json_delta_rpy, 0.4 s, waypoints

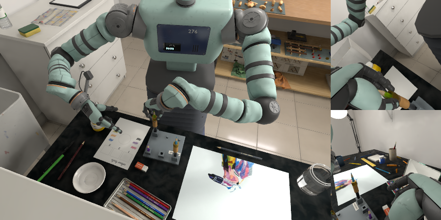R 415 -193 923, -30 71 -64, 92 39 0, 61, tips 13 -11 103, 13 89 104, 5 36 62. L 348 -79 874, 0 0 -100, 33 95 0, 11, tips 14 -27 105, 20 -51 105, 5 -51 105. Base. Camera 815 15 1457, -65 -8 -75, -12 99 0

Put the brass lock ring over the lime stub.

{"right": {"position": {"x": -0.2, "y": -0.1, "z": 0.1}, "thumb": {"thumb_x": 0.1, "thumb_y": -0.1, "thumb_z": 0.0}, "index": {"index_x": 0.1, "index_y": -0.1, "index_z": 0.1}, "middle": {"middle_x": 0.0, "middle_y": 0.1, "middle_z": -0.8}}, "left": {"position": {"x": -0.6, "y": -0.5, "z": -0.6}, "rotation": {"roll": -0.3, "pitch": 0.1, "yaw": -42.7}, "grip": 0.00, "thumb": {"thumb_x": -0.7, "thumb_y": -8.0, "thumb_z": -2.1}, "index": {"index_x": -0.6, "index_y": 2.7, "index_z": -0.9}, "middle": {"middle_x": -0.1, "middle_y": 4.0, "middle_z": -1.3}}, "base": {"forward": -0.1, "left": 0.0, "turn_left": 0.0}}
